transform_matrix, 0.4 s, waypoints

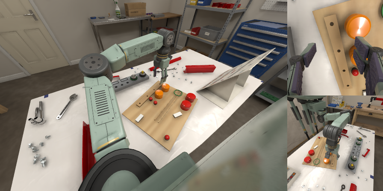R 642 -388 100, 0 0 -100, -99 -14 0, 72. Base. Head -29 48. Camera 225 -38 505, 59 -32 -74, -48 -88 0
matrix: 0.144 -0.990 0.003 0.642 -0.990 -0.144 0.005 -0.388 -0.004 -0.004 -1.000 0.100; gripper: 0.072
base: 0.000 0.000 0.000
head: -0.504 0.834

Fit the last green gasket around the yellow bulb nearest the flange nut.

matrix: 0.209 -0.978 -0.002 0.519 -0.978 -0.209 0.004 -0.476 -0.004 0.001 -1.000 0.084
head: -0.502 0.833
